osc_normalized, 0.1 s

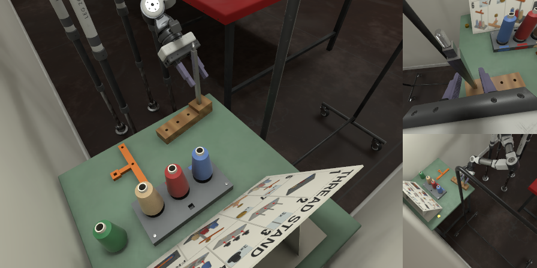R 720 -126 931, 75 -5 -66, -6 -100 0, 40. Base. Camera 1135 -504 1379, -46 41 -79, 72 69 -7

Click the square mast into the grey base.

[0.000, 0.000, 0.000, 0.000, 0.000, 0.000, 0.99, 0.000, 0.000, 0.000]
